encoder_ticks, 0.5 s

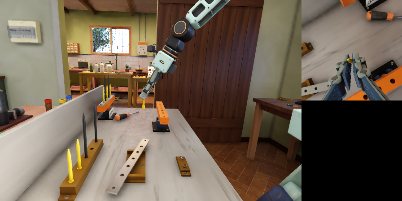R joints 47 27 25 109 -2 18 -19, 577 -225 170, 50 -6 -87, -11 -99 0, 6. Torso joints 346. Base. Camera 457 424 293, 14 -97 -22, -99 -15 3
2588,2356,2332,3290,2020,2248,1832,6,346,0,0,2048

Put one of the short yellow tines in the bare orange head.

2784,2386,2403,3225,2056,2326,1681,0,346,0,0,2048
